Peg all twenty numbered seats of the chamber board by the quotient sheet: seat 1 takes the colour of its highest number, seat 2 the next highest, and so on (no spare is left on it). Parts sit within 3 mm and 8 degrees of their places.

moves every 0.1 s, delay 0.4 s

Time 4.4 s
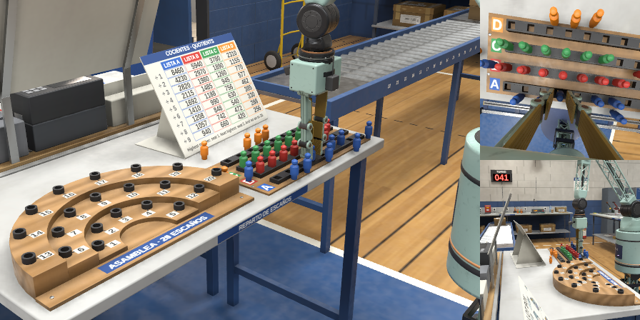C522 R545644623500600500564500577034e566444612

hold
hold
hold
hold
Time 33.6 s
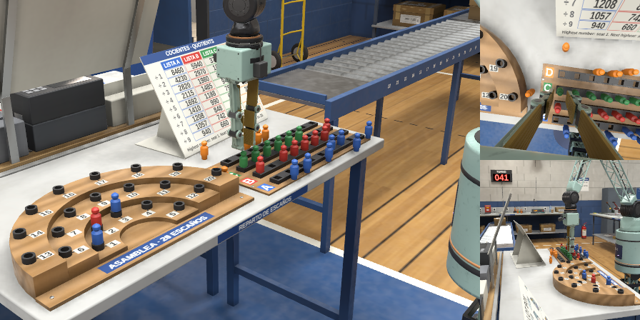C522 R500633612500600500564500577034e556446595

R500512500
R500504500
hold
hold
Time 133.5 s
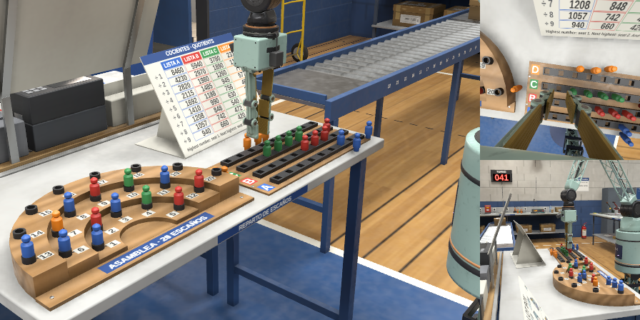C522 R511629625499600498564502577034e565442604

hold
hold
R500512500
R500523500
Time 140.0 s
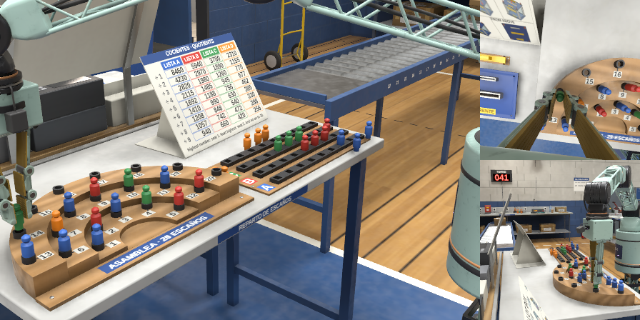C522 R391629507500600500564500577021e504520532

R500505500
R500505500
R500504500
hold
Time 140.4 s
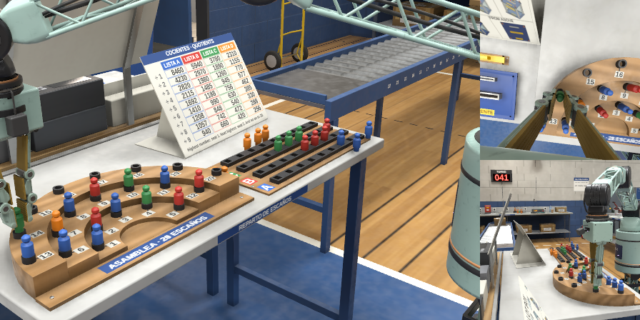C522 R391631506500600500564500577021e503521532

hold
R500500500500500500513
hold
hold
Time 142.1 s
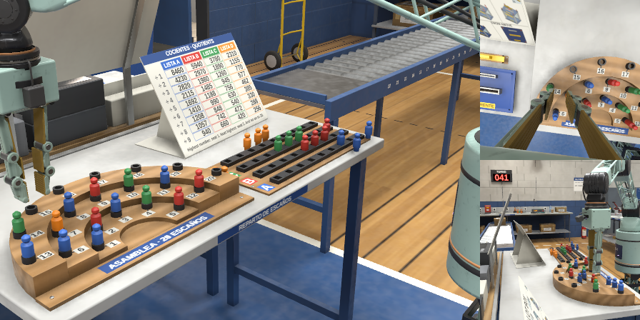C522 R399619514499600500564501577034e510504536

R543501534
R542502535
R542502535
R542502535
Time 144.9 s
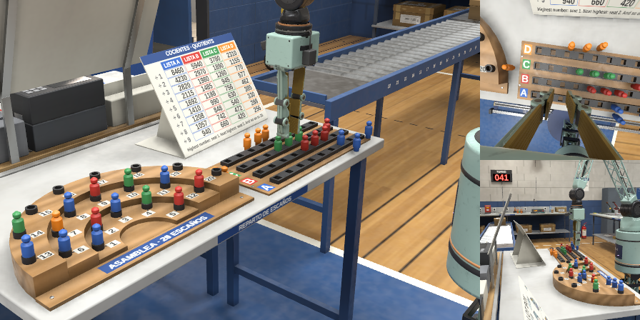C522 R531627621498600499564502577034e575435601

R541504536
R539505534
R535506530
R526507522
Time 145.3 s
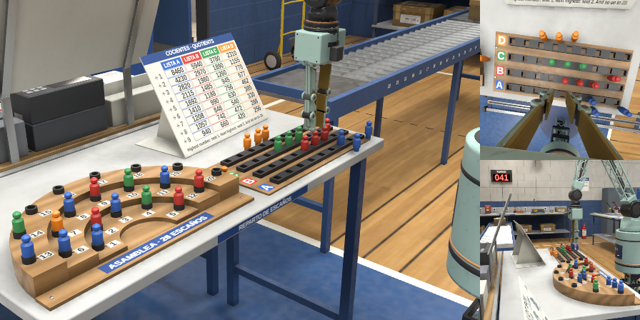C522 R550628636498600498564503577034e584433612

R515509515
R506507507
R501504503
hold
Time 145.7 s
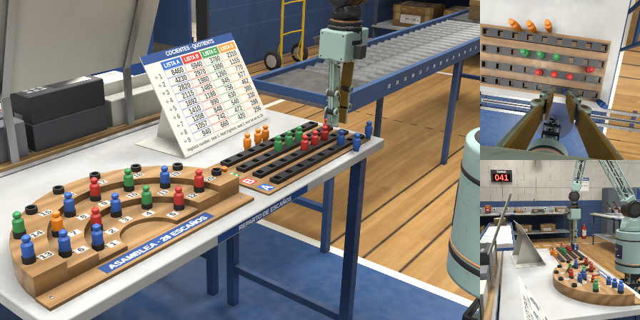C522 R566630650498600498564503577034e593433624

hold
hold
R500511501
R500523501
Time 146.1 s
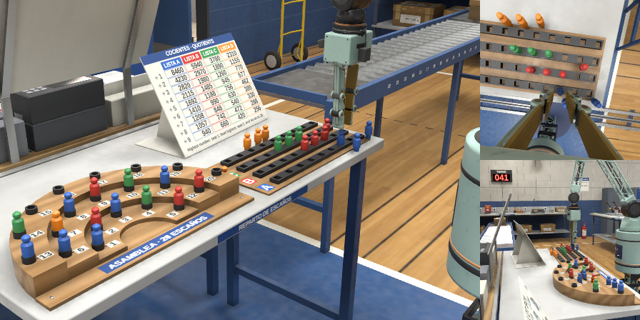C522 R569633652499600499564501577034e593435628

R499527501
R500522499
R501512499
hold
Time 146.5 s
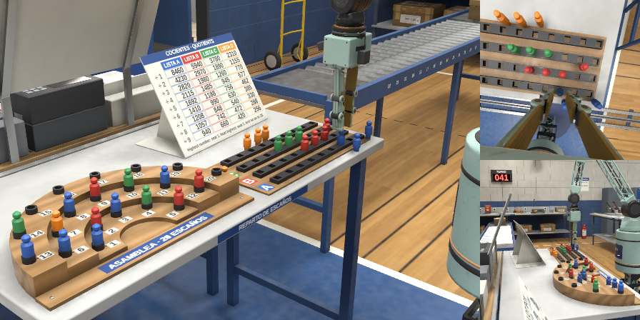C522 R569636653500600500564500577034e592436630

R500499500
hold
hold
hold
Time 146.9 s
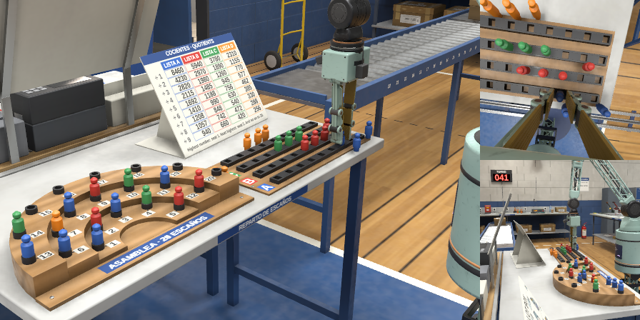C522 R569644652500600500564500577034e585443636

hold
R501500500
hold
hold
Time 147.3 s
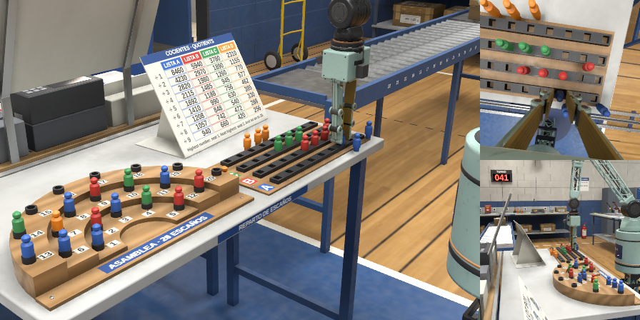C522 R569644653500600500564500577034e585443636

hold
R500499500500500500481
hold
R500500499
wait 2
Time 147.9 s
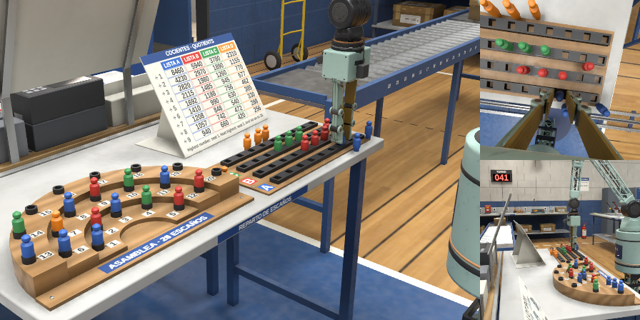C522 R569644653500600500564500577034e585443636

hold
R500496500
R500489500500500500490
R498479499
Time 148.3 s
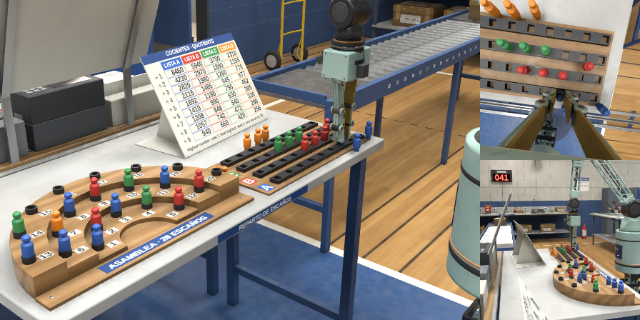C522 R569643652500600500564500577021e585443636

R495469497
R486467490
R472475481
R460486475
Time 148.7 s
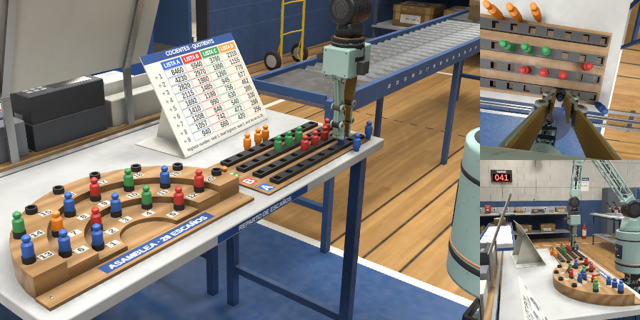C522 R569640652500600500564500577021e587441634

R454490471
R453492470
R453495469
R453497469
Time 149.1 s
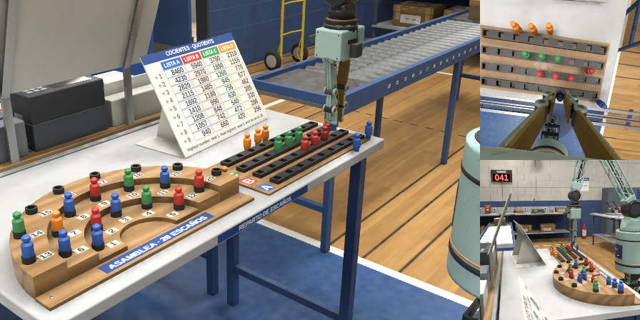C522 R560628646500600501564499577021e592433621

R453497469
R453498469
R453498468
R453498468
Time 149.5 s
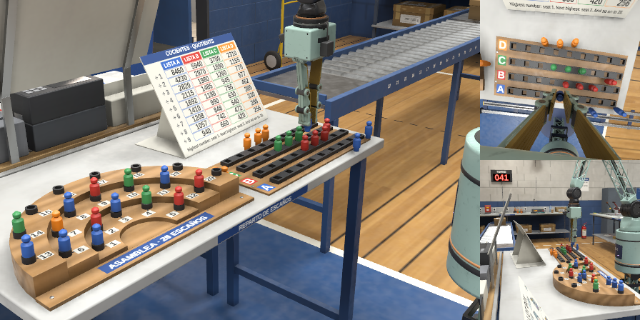C522 R540625633502600502564498577021e583433609

R453497469
R453497470
R453498469
R453498469
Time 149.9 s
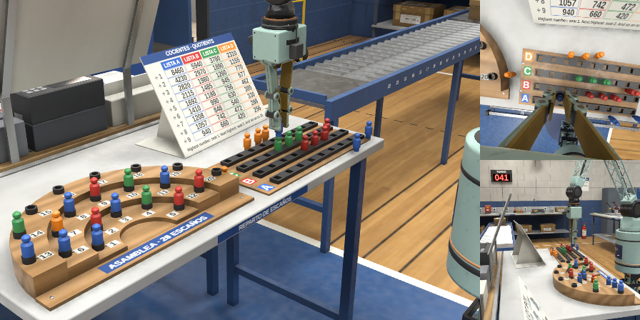C522 R520623620502600501564498577021e573435599

R453498469
R453498469
R452498469
R453497469
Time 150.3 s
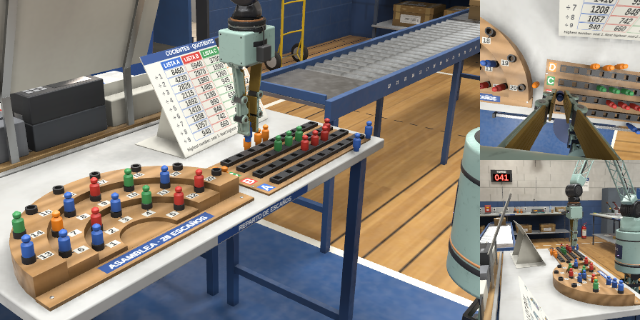C522 R500622606502600501564498577021e564439590

R453498469
R453498469
R452499469
R453499469
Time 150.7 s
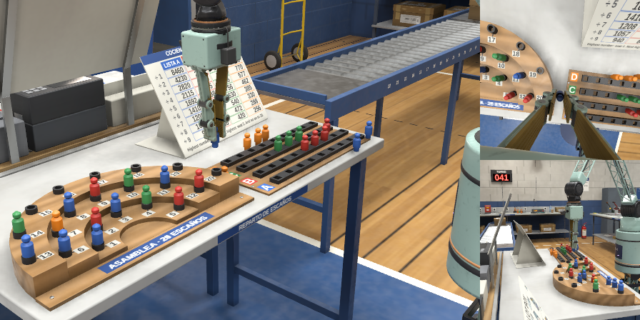C522 R479620592502600501564498577021e555445582

R453500469
R453501470
R453501470
R453501469
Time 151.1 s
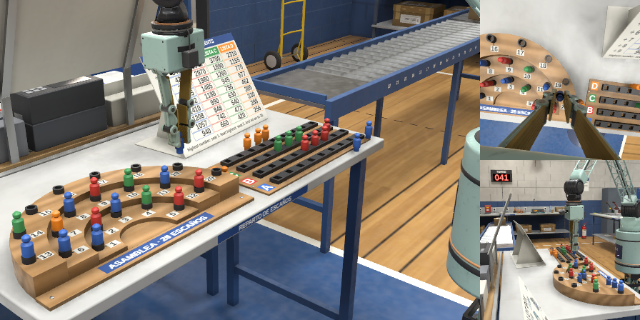C522 R459619579502600501564498577021e545452574

R453502469
R453502470
R453502469
R453502469
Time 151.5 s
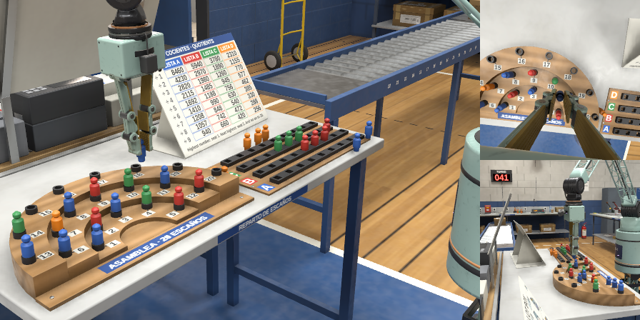C522 R439618565502600501564498577021e534463566

R453503469
R453504470
R453505470
R456510471
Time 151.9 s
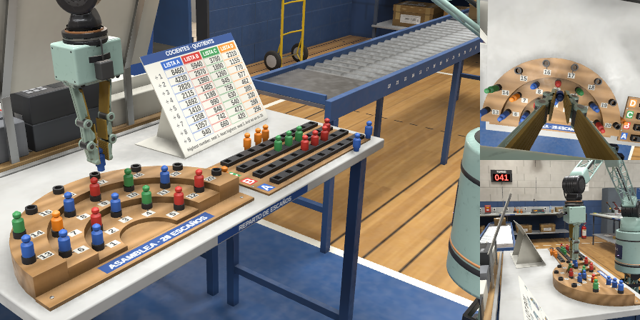C522 R419618552502600501564498577021e523477559

R461518475
R472522482
R484522491
R494514497
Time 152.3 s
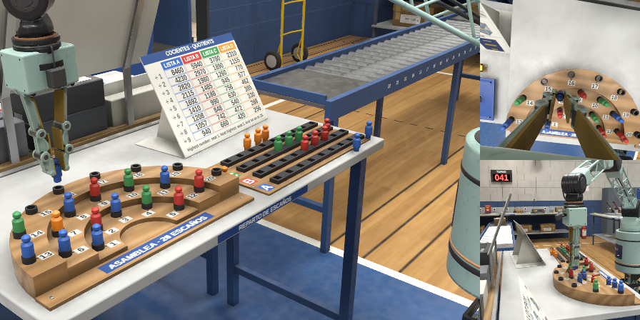C522 R399619538502600501564498577021e511497551

R498507500
hold
hold
hold
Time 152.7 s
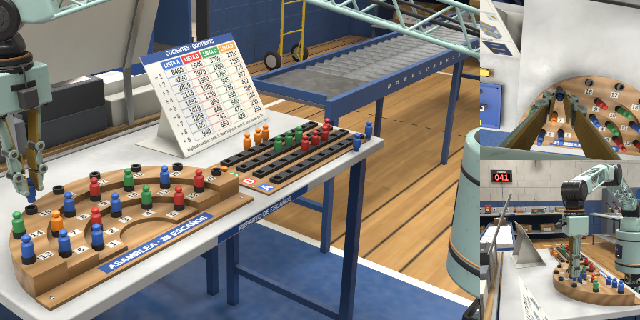C522 R389627532501600501564499577021e502517546

hold
R500501500
hold
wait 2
R500501500
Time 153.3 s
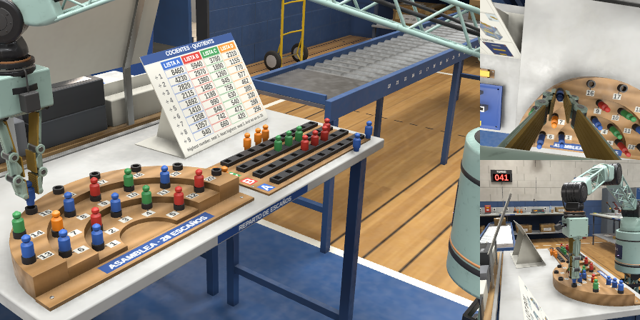C522 R389628532500600500564500577021e503516546

R500503500
R500504500
R500505500
R500504500
R500504500
R500504500
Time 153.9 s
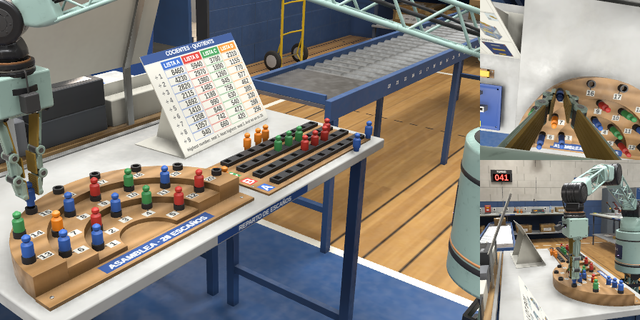C522 R389629532500600500564500577021e503517546

R500505500
R500504500
R500504500
R500503500
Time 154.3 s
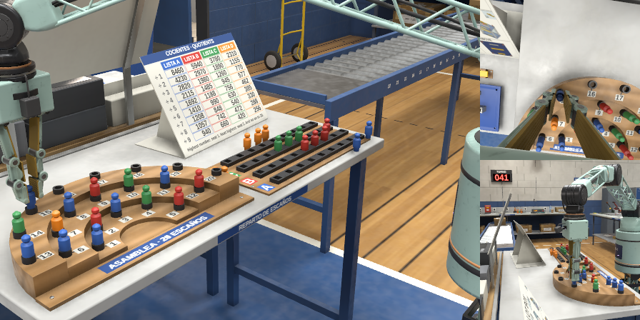C522 R389631532500600500564500577021e502517546

hold
hold
R500500500
hold
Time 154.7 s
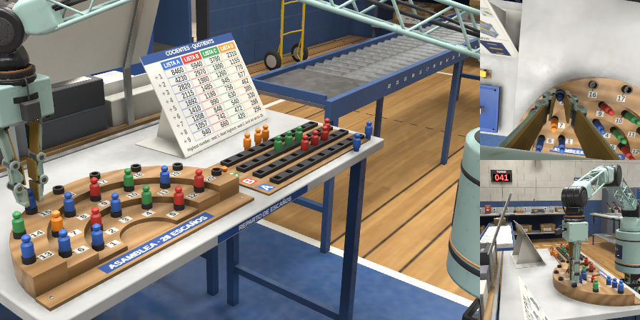C522 R388632532500600500564500577021e502518546

hold
hold
R500500500500500500513
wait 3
R500498500
R500492500
R501482501
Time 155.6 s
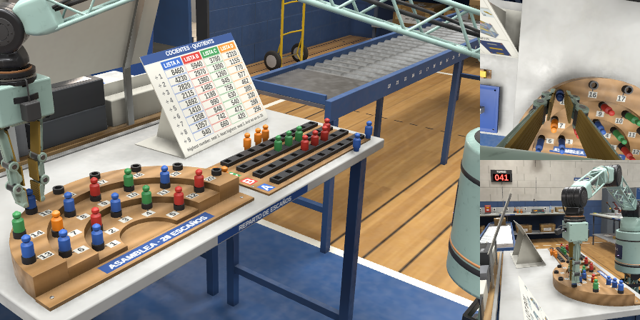C522 R388632532500600500564500577032e502518546

R503471502
R509468506
R520478514
R532489523
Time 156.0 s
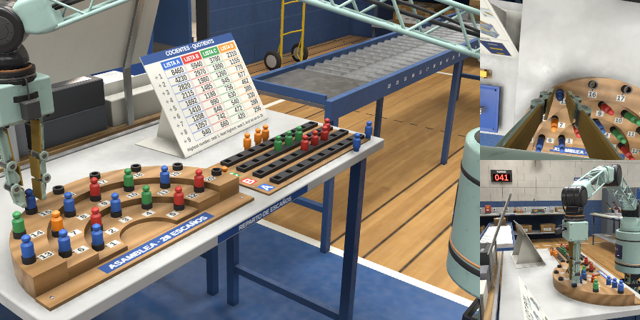C522 R388631532500600500564500577034e502518546

R540498528
R543500530
R544502531
R544502532
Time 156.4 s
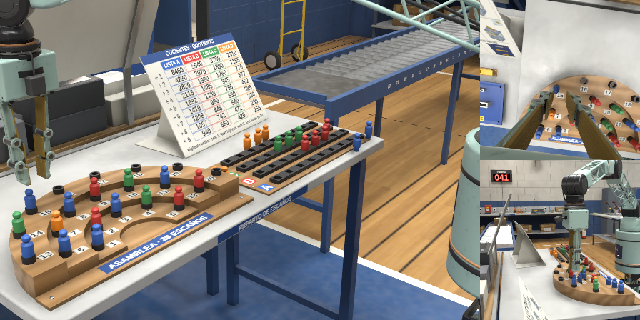C522 R393620535499600500564500577034e507505548

R544502531
R544502531
R544502531
R543502532
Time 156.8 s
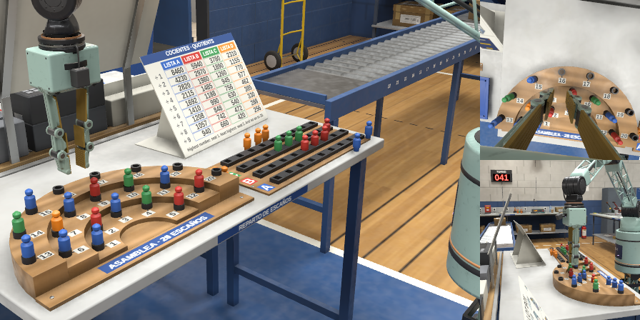C522 R411620548498600500564502577034e518483556

R543503531
R544503531
R544503531
R543503532
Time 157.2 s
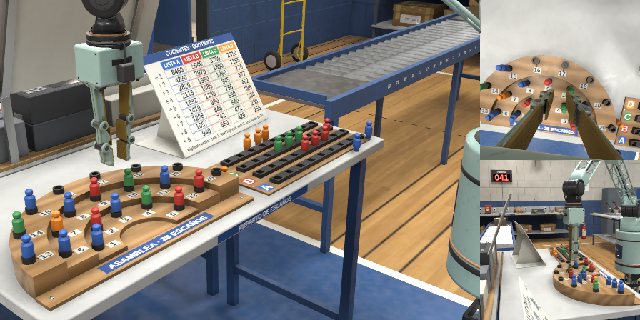C522 R431621562498600499564502577034e529468564

R543503531
R543503531
R543503531
R543503531
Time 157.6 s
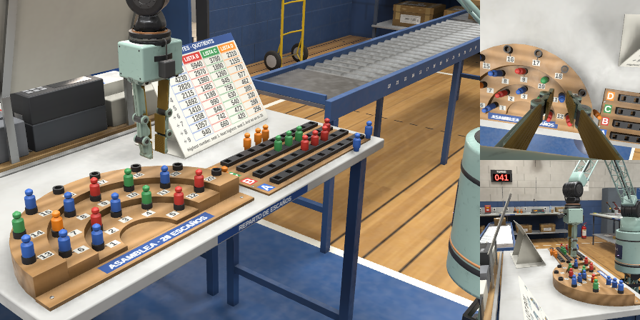C522 R450623576498600499564502577034e539458572

R543503531
R544503532
R543503532
R543503531
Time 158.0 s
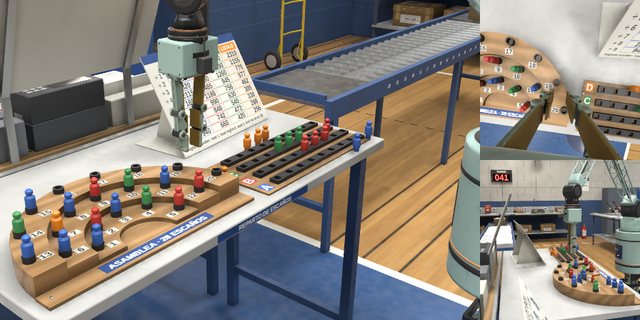C522 R469624590498600499564502577034e548450580

R543504531
R543503532
R543503532
R543503532
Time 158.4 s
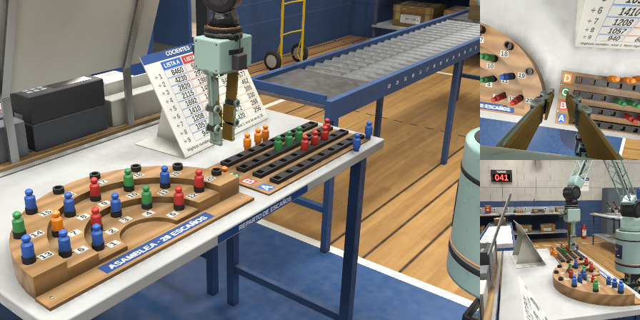C522 R489626603498600499564502577034e556444589

R543504531
R543504531
R543503532
R542504531
